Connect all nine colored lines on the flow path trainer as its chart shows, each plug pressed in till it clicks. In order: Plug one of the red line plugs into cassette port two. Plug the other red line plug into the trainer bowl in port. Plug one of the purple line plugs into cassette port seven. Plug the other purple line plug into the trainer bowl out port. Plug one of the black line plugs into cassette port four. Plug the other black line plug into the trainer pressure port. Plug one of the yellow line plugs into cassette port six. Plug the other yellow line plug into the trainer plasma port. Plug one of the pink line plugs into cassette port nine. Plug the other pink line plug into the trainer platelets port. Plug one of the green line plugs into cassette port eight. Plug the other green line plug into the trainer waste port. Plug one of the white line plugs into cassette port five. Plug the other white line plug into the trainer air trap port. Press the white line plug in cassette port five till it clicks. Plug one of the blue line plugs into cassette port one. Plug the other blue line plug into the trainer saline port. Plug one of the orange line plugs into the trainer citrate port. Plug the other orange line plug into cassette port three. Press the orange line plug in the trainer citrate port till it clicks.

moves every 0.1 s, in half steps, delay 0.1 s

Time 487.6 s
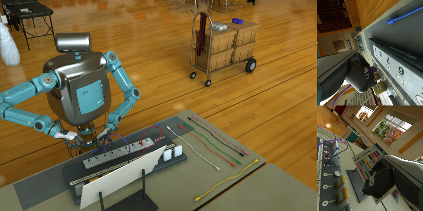C532 R398740523536593490589462475009t517530607i518564608m506543574e291691552 L419789574528555421594500534001t518465606i519444608m506455563e454752685

L505516484t501488494i502511493
L503508492t501492496i502508495
L502504498500500498500t500494497i500506496
L500500500t501494497
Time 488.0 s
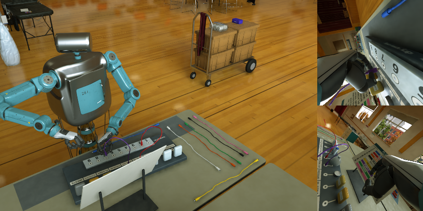C532 R398740523536593490589462475009t517530607i518564608m506543574e291691552 L421793570528555421594500534002t517465606i522444608m506455563e454751681

hold
hold
hold
hold
